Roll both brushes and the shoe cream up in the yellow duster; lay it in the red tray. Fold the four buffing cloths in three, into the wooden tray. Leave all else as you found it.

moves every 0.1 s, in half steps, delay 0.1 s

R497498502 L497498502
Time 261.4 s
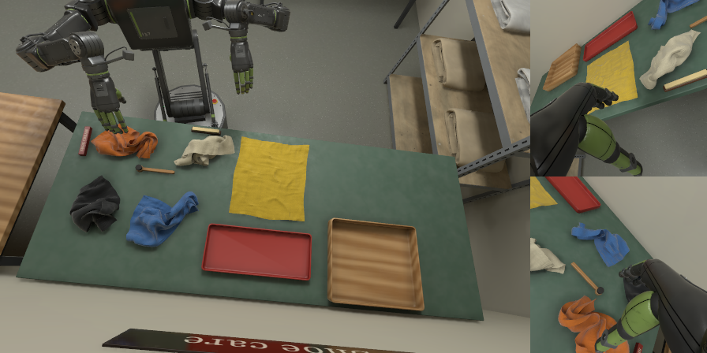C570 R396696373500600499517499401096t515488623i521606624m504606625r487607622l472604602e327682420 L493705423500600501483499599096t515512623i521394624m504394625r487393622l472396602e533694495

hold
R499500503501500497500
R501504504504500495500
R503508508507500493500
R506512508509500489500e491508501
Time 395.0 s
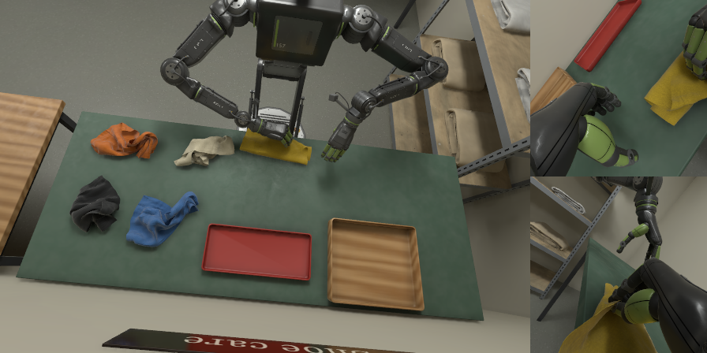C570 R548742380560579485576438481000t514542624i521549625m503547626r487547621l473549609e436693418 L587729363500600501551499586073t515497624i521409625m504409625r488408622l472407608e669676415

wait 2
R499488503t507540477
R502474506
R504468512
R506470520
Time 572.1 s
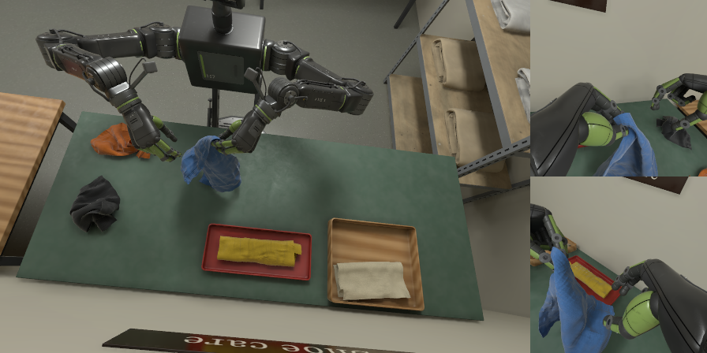C570 R451664330546589492523480405051t515512624i523579625m506578625r490540565l479539559e367655400 L482661330423563500511513599000t515460625i523449626m506450626r490457556l478458551e589666377

Rt500501500i500502500
hold
hold
hold
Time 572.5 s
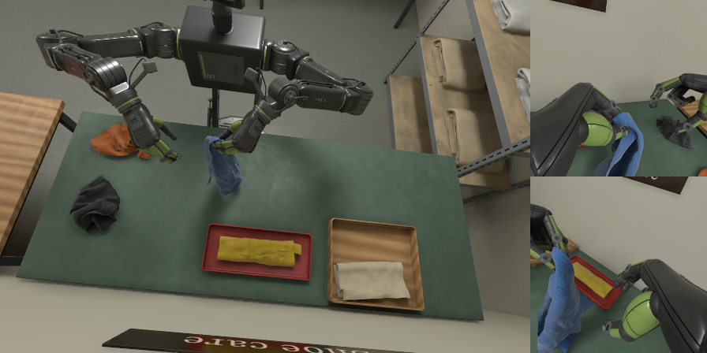C570 R452664330546589492523480405053t515513624i524581625m506581625r490540566l479539559e367655400 L482661330423563500511513599000t515460625i523449626m506450626r490457556l478458551e589666377

hold
R495500503499502498500 L502494503498500497500
R489502505501504494500 L508488504495498493500
R478504508502508489500 L513478505493498490500
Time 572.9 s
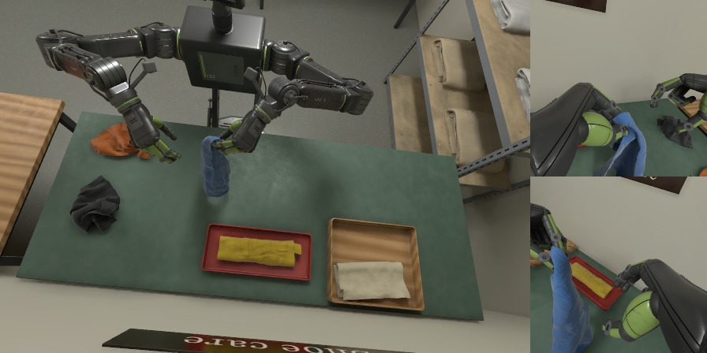C570 R450664330547588492521480404053t515513624i524581625m506581625r490540566l479539559e366656401 L483661330424565499511514598000t515460625i523449626m506450626r490457556l478458551e588665377

R472508509503510483500 L516472506491498487500
R468516510506510477500 L517470507490496482500
R466524511508508473500 L517470507490496482500
R465530512508508473500 L516470506490496482500
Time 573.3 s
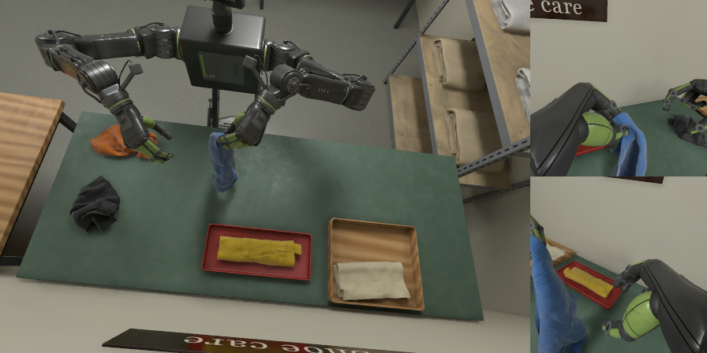C570 R444668332561579492511481402053t515513624i524581625m506581625r490540566l479539559e359663407 L487655330432573492510520597000t515460625i523449626m506451626r490457556l478458551e588660379

R466534511508508473500 L515472504492494481500
R474538511509508472500 L512474504492494481500
R478540510509506472500 L511476505490496482500
R485540510507506471500 L509478506490496482500
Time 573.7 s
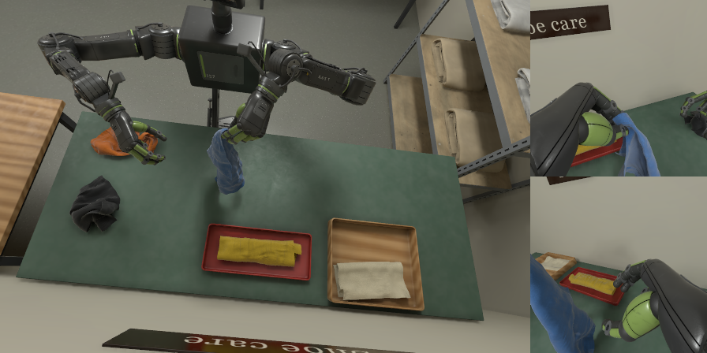C570 R438676334576565493502487401053t515513624i524581625m506581625r490540566l479539559e353672415 L491650331444581485510525596000t515460625i523449626m506451626r490457556l478458551e585655379

R491538508507508471500 L508480504490496482500
R498538508507506471500e488522528 L509480503491496484500
R506538508505506472500 L509480503493496486500
R513536505504506471500 L508482504494494487500
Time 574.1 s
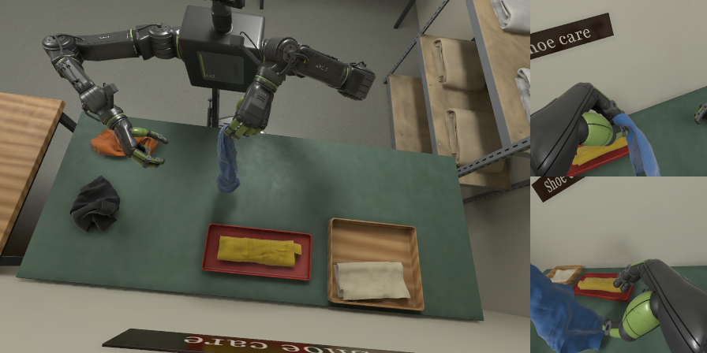C570 R438684335588547491495492400053t515513624i524581625m506581625r490540566l479539559e350678421 L493646331455587478511529595000t515460626i523449626m506451626r490457556l478458551e582650379

R521538505504504471500 L508482504494494487500
R525536505505504472500 L507484503494496487500
R527532503505504475500 L505486504494496487500
R528526502502504479500 L505488504495496489500e491480508
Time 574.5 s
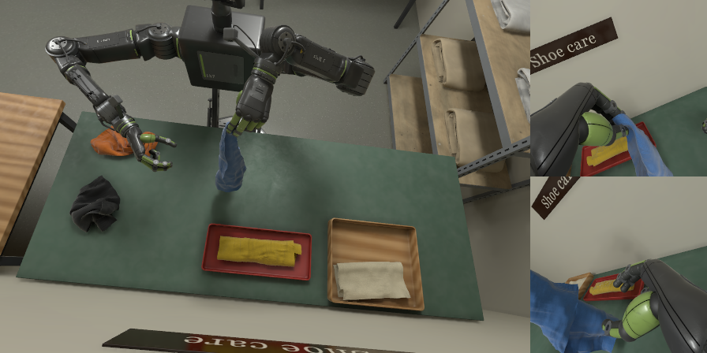C570 R443691336596527490490497400053t515513624i524581625m506581625r490540566l479539559e350682421 L494643331465590473510532594000t515460626i523449626m506451626r490457556l478458551e580646380

R527522503502502482500 L504490502496498491500
R526518506503500483500 L502492503497498495500
R519514504502502489500 L502494503498498497500
R510508500500502493500 L502496503498500497500
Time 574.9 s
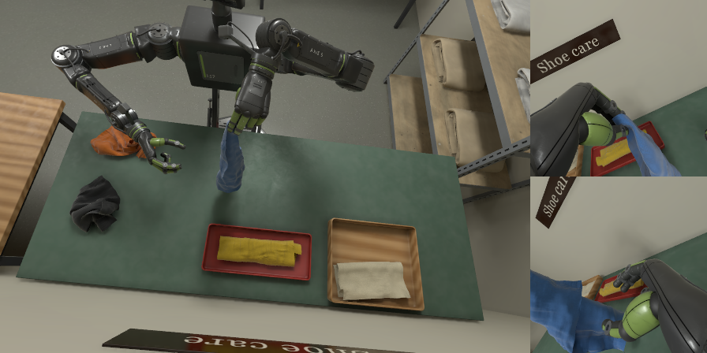C570 R448695336598515490489500401053t515513624i524581625m506581625r490540566l479539559e351691419 L495642331469591471510534594000t515460626i523449626m506451626r490457556l478458551e579643381

R504500499501502497500 L502496503499500498500
hold
R502498503500500500500
hold
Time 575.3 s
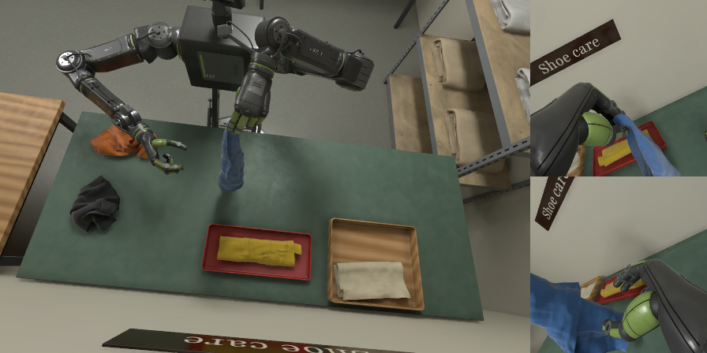C570 R449695336598514489489501401053t515513624i524581625m506581625r490540566l479539559e351693418 L495641331470591470510534594000t515460626i523449626m506451626r490457556l478458551e578643381

hold
hold
hold
R503498501 L503498501
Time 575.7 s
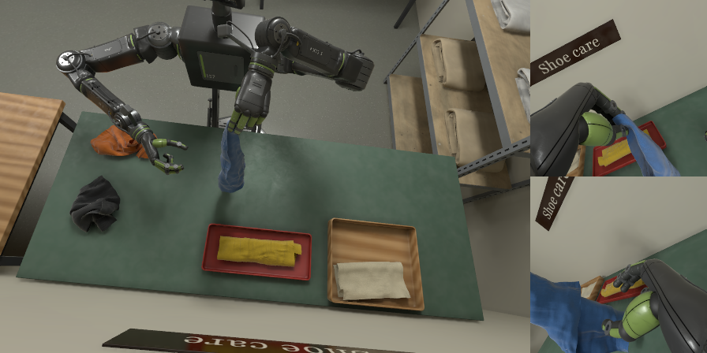C570 R449695336598514489489501401053t515513624i524581625m506581625r490540566l479539559e351693418 L495641331470591470510534594000t515460626i523449626m506451626r490457556l478458551e578643381

hold
hold
hold
hold
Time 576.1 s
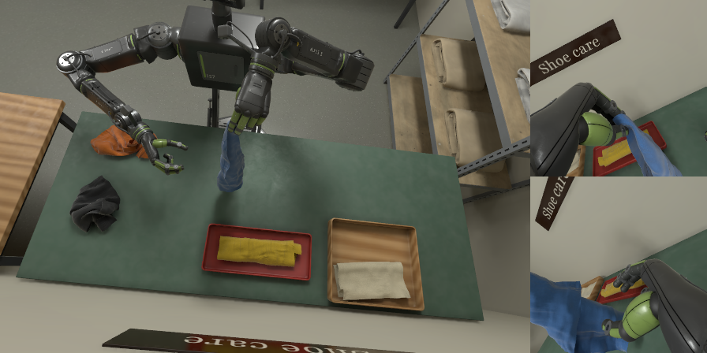C570 R449696336598514489489501401053t515513624i524581625m506581625r490540566l479539559e351693418 L495641331470591470510534594000t515460626i523449626m506451626r490457556l478458551e578643381

hold
hold
hold
hold
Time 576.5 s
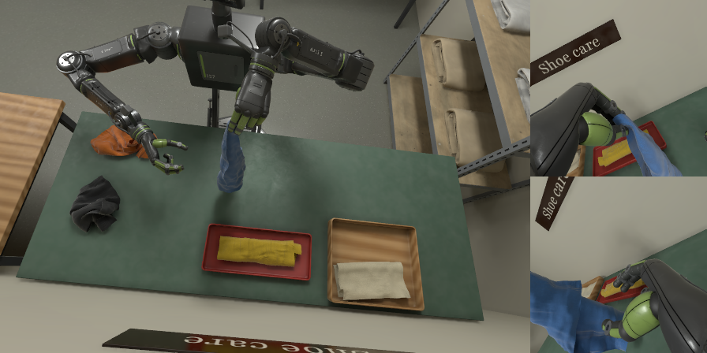C570 R449696336598514489489501401053t515513624i524581625m506581625r490540566l479539559e351693418 L495641331470591470510534594000t515460626i523449626m506451626r490457556l478458551e578643381

hold
hold
hold
hold
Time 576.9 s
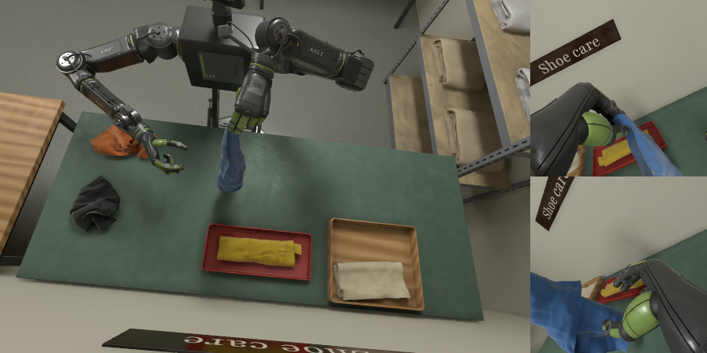C570 R449696336598514489489501401053t515513624i524581625m506581625r490540566l479539559e351693418 L495641331470591470510534594000t515460626i523449626m506451626r490457556l478458551e578643381

hold
hold
hold
hold
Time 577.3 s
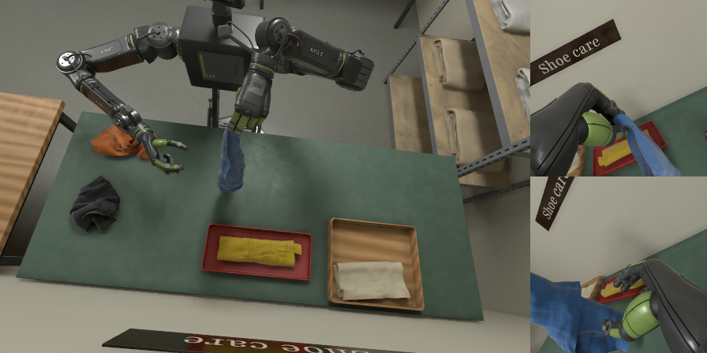C570 R449696336598514489489501401053t515513624i524581625m506581625r490540566l479539559e351693418 L495641331470591470510534594000t515460626i523449626m506451626r490457556l478458551e578643381

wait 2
R506494498500498500500t500503500i500498500m500497500e500484493 L502498503500508500500
R511492495499494498500t500505500m500498500 L502498503500518500500
R514490493499490498500t500512499i500495500m500495499r500501498l500501498 L504498499498522501500
R513490491499492498500t500504500i500498500m500498500r500501500l500501500 L504498499498524501500
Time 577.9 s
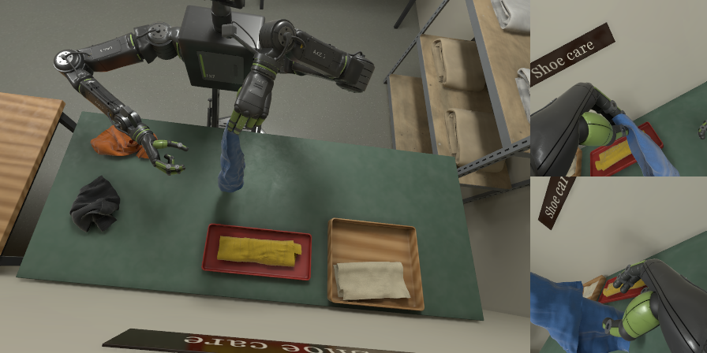C570 R451695335599513494493501400045t515518624i523578625m506578625r490540566l479539559e352686415 L495641331467591473520534592000t515460626i523449626m506451626r490457556l478458551e580646380

R509488489499494498500t500498500m500499500r500500501 L504498502500526500500
R509492492502492499500i500501500m500501500l500500501 L504498502500526500500
R507490493500492500500m500501500 L501498502500526500500
R510492493499492498500 L501498502500526500500
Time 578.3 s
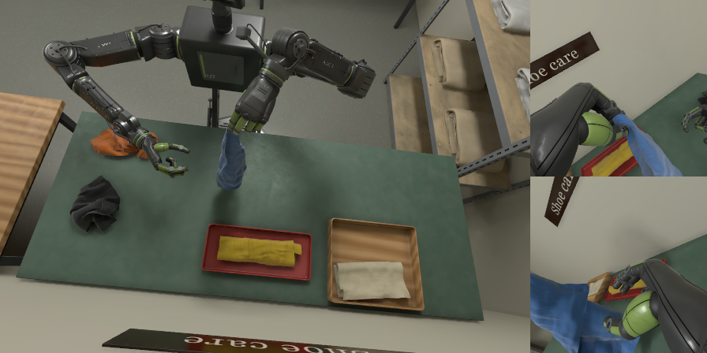C570 R453692332599511499499501400046t515517624i524577625m506578625r490540566l478540559e355673410 L495641331463591481538534586000t515460625i523449626m506451626r490457556l478458551e583650379

R511492495501492497500 L501498502498524501500
R511492495501492497500 L502498499498524501500
R511492495499492498500 L503496501500526500500
R512492496499492498500 L501498502500526500500
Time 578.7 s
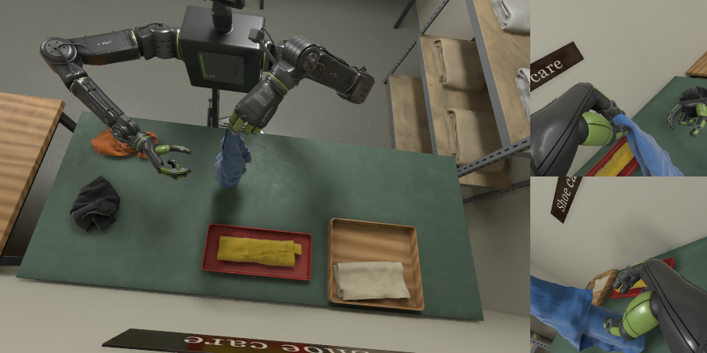C570 R455691331599509505505500400046t515516624i524578625m506578625r490540566l478539559e358668406 L495641331459591488553534577000t515460625i523449626m506451626r490457556l478458551e583654377

R513492498499490498500 L501498502500526500500
R512494499502490499500 L501498502500524500500e494508492
R512492499502492499500 L501498502500524500500
R513492501499492498500 L501498502500526500500
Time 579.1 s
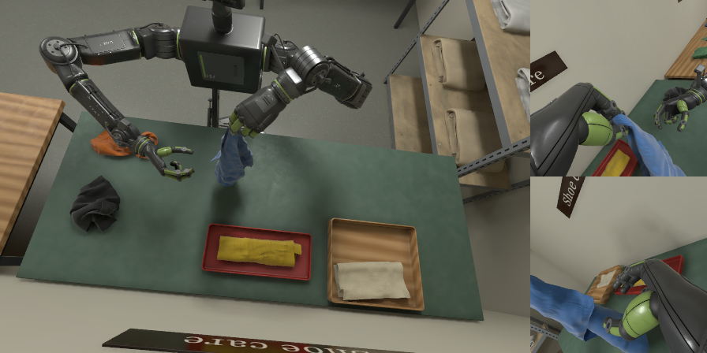C570 R458690330599508513513501401046t515516624i524578625m506578625r490540566l478539559e361664402 L495641331458591496567534566000t515460625i523449626m506451626r490457556l478458551e582656375

R512494499499492498500 L500498500500526500500
R513494498499492498500 L498498501500526500500
R513492498500492500500e511498485 L500498500500524500500
R514494500502492499500 L501498502500524500500
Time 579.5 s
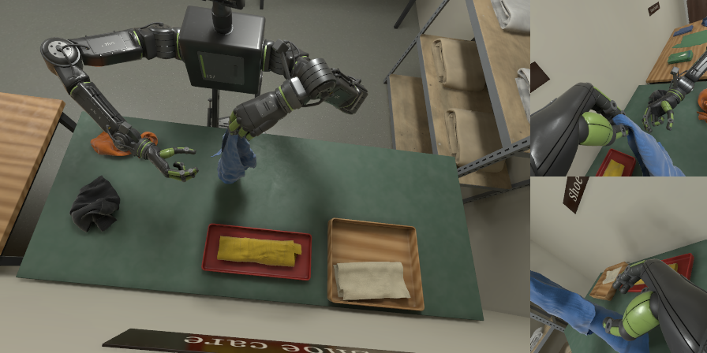C570 R461689330598508519519501402047t515516624i524578625m506578625r490540566l478539559e364663399 L495641330458590504579535551000t515460625i523449626m506451626r490457556l478458551e579659372

R513494501501492497500 L499498503500526500500
R513494501499492498500 L498498501500526500500
R513494501499492498500 L500498500499524498500
R512494499502492499500 L501498502499522498500
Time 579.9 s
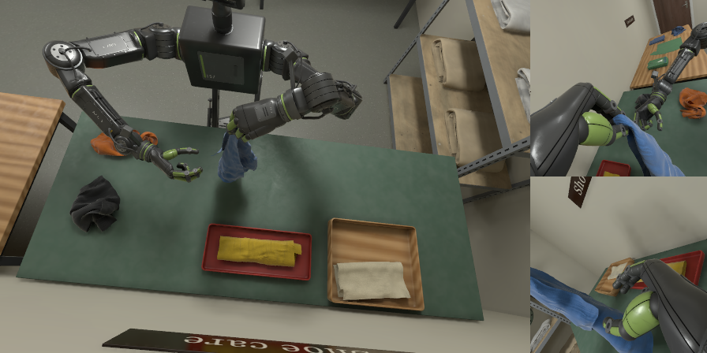C570 R463688330597506525525500403047t515516624i524578625m506578625r490540566l478539559e367662396 L495641330459591512587534535000t515460625i523449626m506451626r490457556l478458551e574659368

R510496500502492499500 L499498503500520500500
R509496499499494498500 L499498503500516500500
R507498500 L501498502500512500500
R504496502500498500500 L499496503500508500500
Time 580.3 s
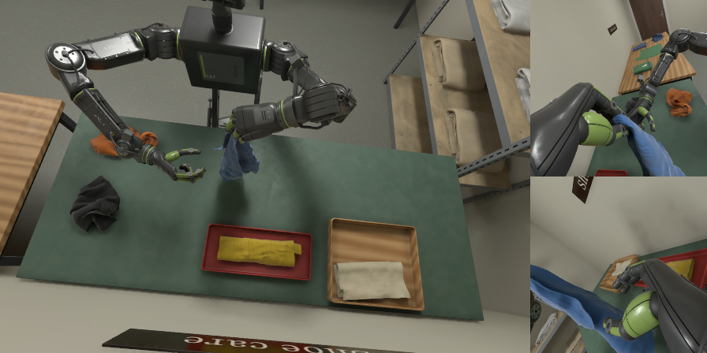C570 R465688329595505530530500404047t515516624i524578625m506578625r490540566l478539559e369661394 L495641330461591517591535524000t515460625i523449626m506451626r490457556l478458551e570660366

R502496503
hold
hold
hold
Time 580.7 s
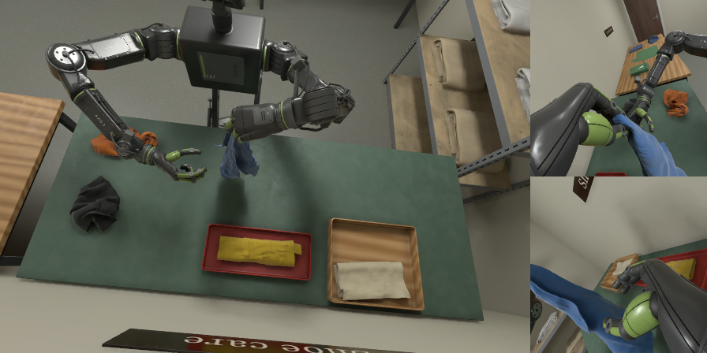C570 R466687329595505530530501405047t515516624i524578625m506578625r490540566l478539559e370661393 L495641331461591518591534523000t515460625i523449626m506451626r490457556l478458551e569659366

hold
hold
hold
hold
hold
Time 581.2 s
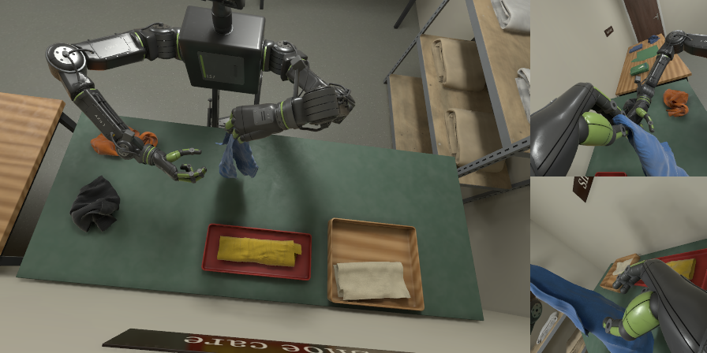C570 R466688329595505530530501405047t515516624i524578625m506578625r490540566l478539559e370661393 L495641331461591518591534523000t515460625i523449626m506451626r490457556l478458551e569659366

hold
hold
hold
hold
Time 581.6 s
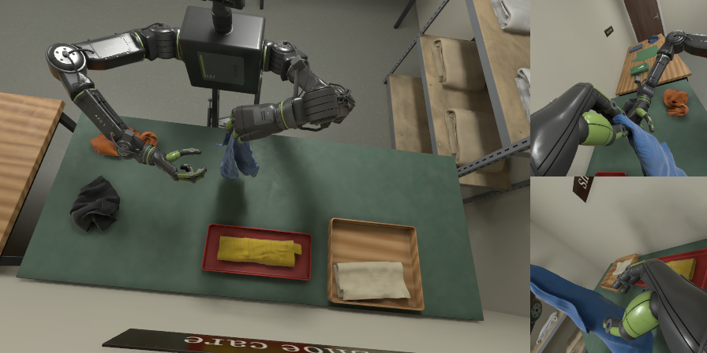C570 R466688329595505530530501405047t515516624i524578625m506578625r490540566l478539559e370661393 L495641331461591518591534523000t515460625i523449626m506451626r490457556l478458551e569659366

hold
hold
hold
hold
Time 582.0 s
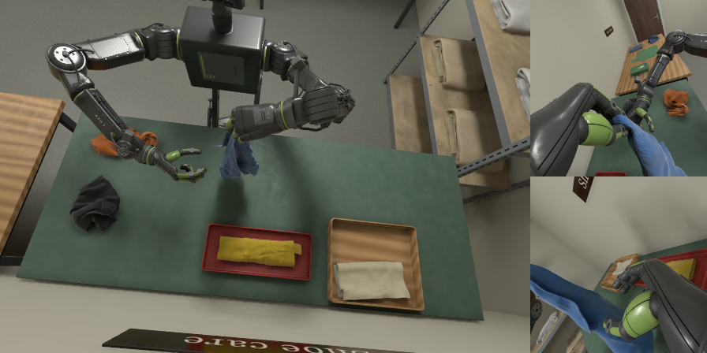C570 R466688329595505530530501405047t515516624i524578625m506578625r490540566l478539559e370661393 L495641331461591518591534523000t515460625i523449626m506451626r490457556l478458551e569659366

hold
hold
hold
hold
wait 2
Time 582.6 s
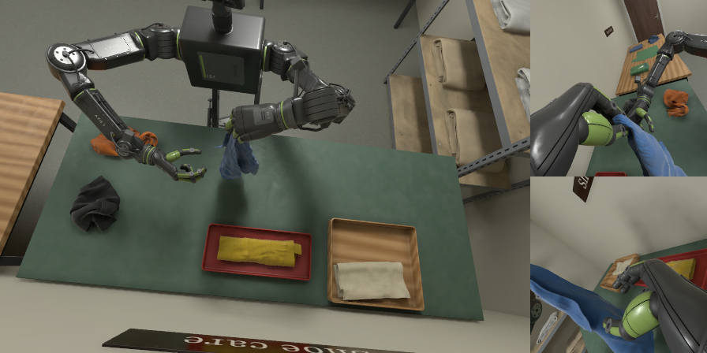C570 R466688329595505530530501405047t515516624i524578625m506578625r490540566l478539559e370661393 L495641331461591518591534523000t515460625i523449626m506451626r490457556l478458551e569659366

hold
hold
hold
hold
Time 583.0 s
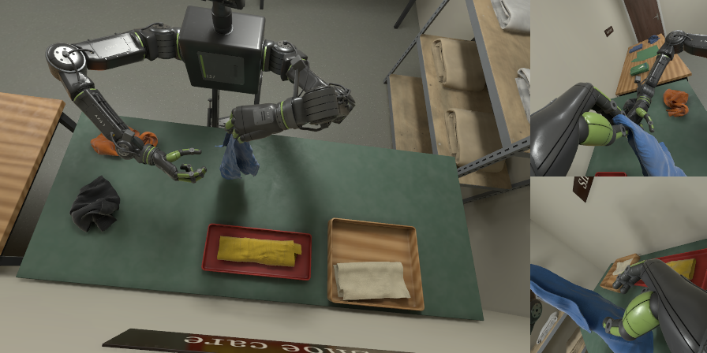C570 R466688329595505530530501405047t515516624i524578625m506578625r490540566l478539559e370661393 L495641331461591518591534523000t515460625i523449626m506451626r490457556l478458551e569659366

hold
hold
hold
R502496513500506500500
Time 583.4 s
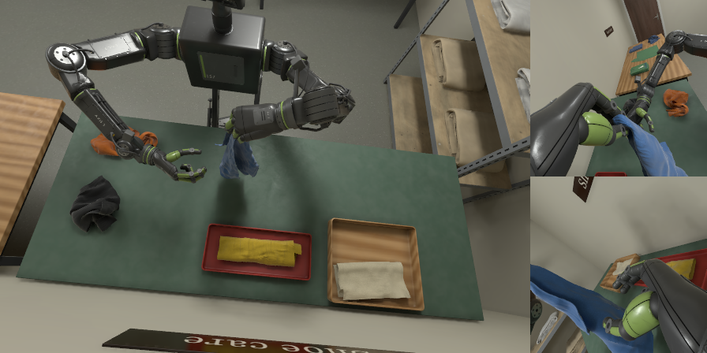C570 R466688329595505530530501405047t515516624i524578625m506578625r490540566l478539559e370661393 L495641331461591518591534523000t515460625i523449626m506451626r490457556l478458551e569659366

R504496527500512500500
R505494538500516500500
R507494541500518500500
R507496531499514498500
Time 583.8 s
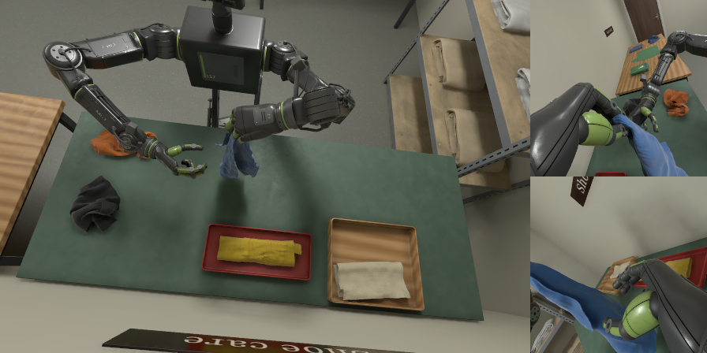C570 R467687335598505520520501402047t515516624i524578625m506578625r490540566l478539559e362667400 L495641331461591518591534523000t515460625i523449626m506451626r490457556l478458551e569659366

R505498518499510498500
R504498512500508500500e490532507
R516498516e493548500
R524498520500504500500
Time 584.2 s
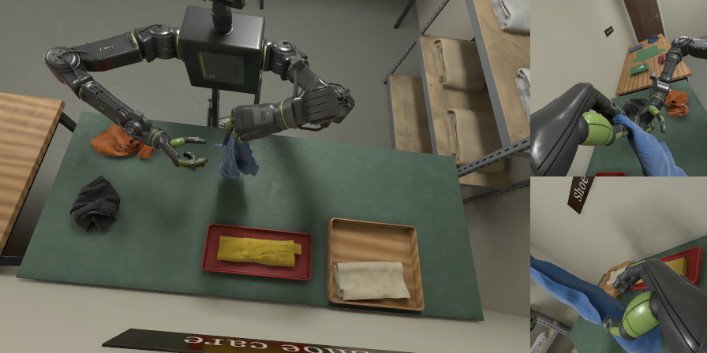C570 R468686338599505513513500401047t515516624i524578625m506578625r490540566l478539559e359677402 L495641331461591518591534523000t515460625i523449626m506451626r490457556l478458551e569659365

R509498516502508499500e494608509
R499498516500510500500e499610516
R510498518500514500500e516612506
R524494513500516500500e530598491 L499496503
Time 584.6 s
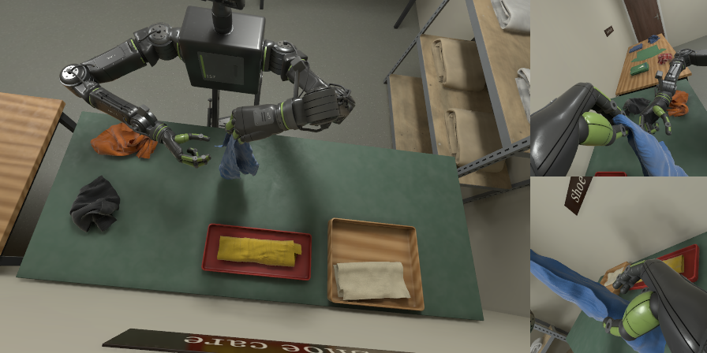C570 R470687342600506507507501400047t515516624i524578625m506578625r490540566l478539559e360701404 L495641331461591518591534523000t515460625i523449626m506451626r490457556l478458551e569659366

R533496506499514498500e537572479
R538498503499508498500e538552474
R536498502500506500500e538540474
R531500503500504500500e531528478
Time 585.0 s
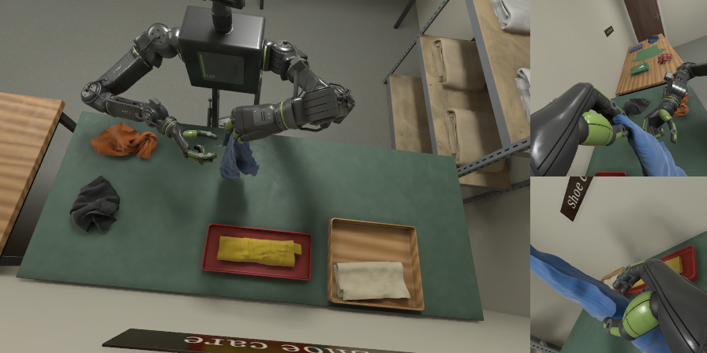C570 R477687342600506498498501400047t515516624i524578625m506578625r490540566l478539559e368714399 L495642330461591518591534523000t515460625i523449626m506451626r490457556l478458551e569659365

R524500503
R514498503500502500500
R506498501
hold
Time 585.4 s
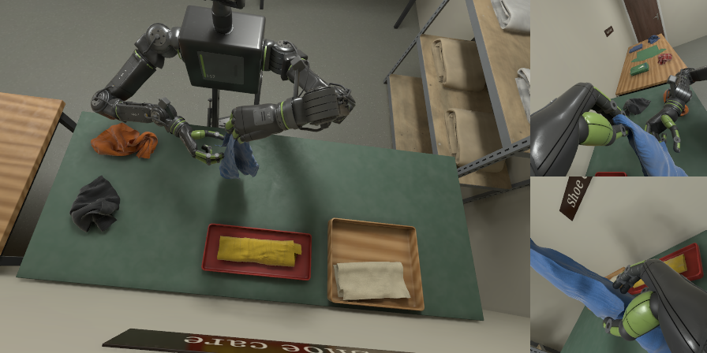C570 R481687342600506495495501400047t515516624i524578625m506578625r490540566l478539559e371716396 L495641330461591518591534523000t515460625i523449626m506451626r490457556l478458551e569659365

hold
Rt500504500i500496500m500497500
Rt500505500i500495500m500495500
Rt500505500i500495500m500495500
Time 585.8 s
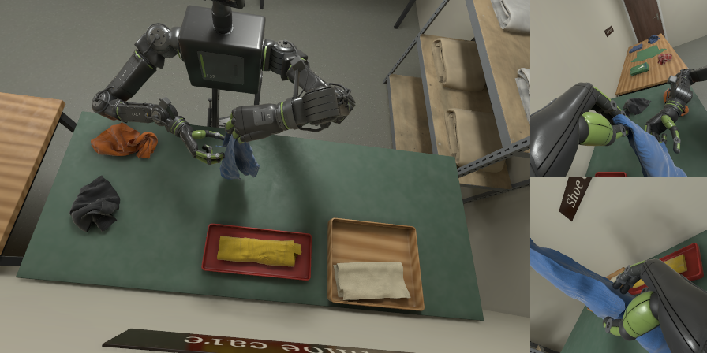C570 R481687342600505495495501400041t515519624i523575625m506575625r490540566l478539559e371716396 L495641330461591518591534523000t515460625i523449626m506451626r490457556l478458551e569659365

Rt500504500i500495500m500495500
Rt500504500i500495500m500495500
Rt500504500i500495500m500495500
Rt500504500i500495500m500495500
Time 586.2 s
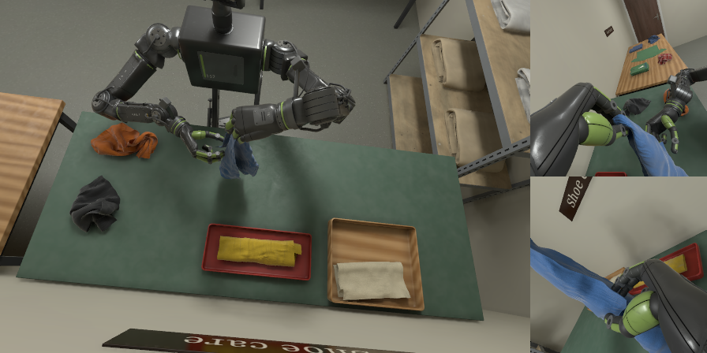C570 R481687342600505495495501400030t515523624i523569626m506569625r490540566l478539559e371716396 L495641330461591518591534523000t515460625i523449626m506451626r490457556l478458551e569659365

Rt500504500i500495500m500495500
Rt500504500i500495500m500495500
Rt500504500i500494500m500495500
Rt500504500i500494500m500495500
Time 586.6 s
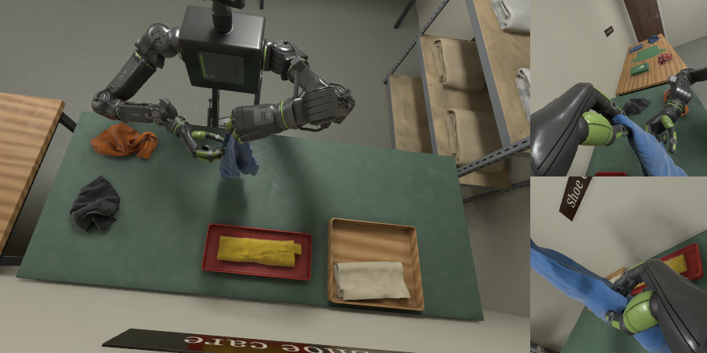C570 R481687342600505495495501400020t515528624i524562626m506563625r490540566l478539559e371716396 L495641330461591518591534523000t515460625i523449626m506451626r490457556l478458551e569659365

Rt500504500i500494500m500495500
Rt500504500i500494500m500495500
Rt500505500i500494500m500495500
Rt500505500i500494500m500495500
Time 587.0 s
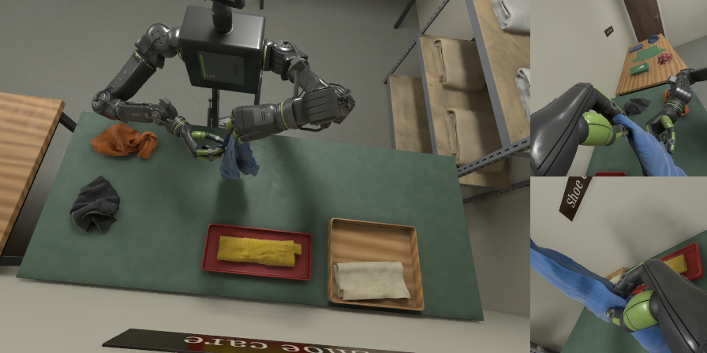C570 R481687342600506495495501400008t516533624i524555626m506557625r490540566l478539559e371716396 L495641330461591518591534523000t515460625i523449626m506451626r490457556l478458551e569659365

Rt499505500i500494499m500495500
Rt499505500i500493499m500495500
Rt500505500m500495500
Rt500506500m500495500
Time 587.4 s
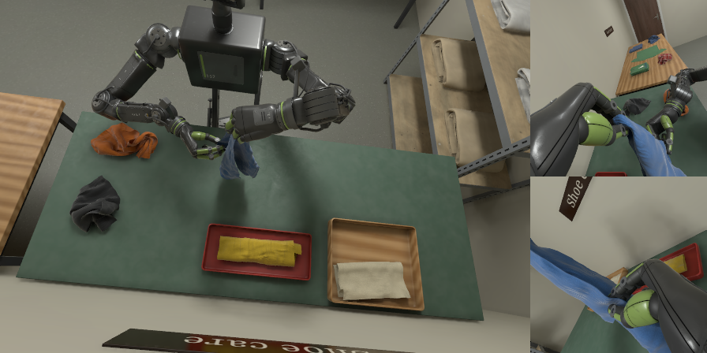C570 R481687342600505495495501400000t515537625i524549625m506551626r490540566l478539559e371716396 L495641330461591518591534523000t515460625i523449626m506451626r490457556l478458551e569659365

Rt500507499m500495499
Rt500507499i499498499m500498499
Rt502517494i497493497m499492495r500500499l501500499
Rt504532486i495487494m498485491r500500497l501500498
